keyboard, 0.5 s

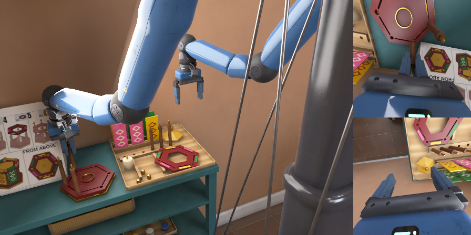R 29 446 1077, 0 100 0, -91 0 -42, 94. L -411 530 849, -6 99 16, -93 0 -37, 14. Base. Camera 1450, -2 44 90, 100 5 0

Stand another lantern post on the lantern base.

L> f11 w1 x14
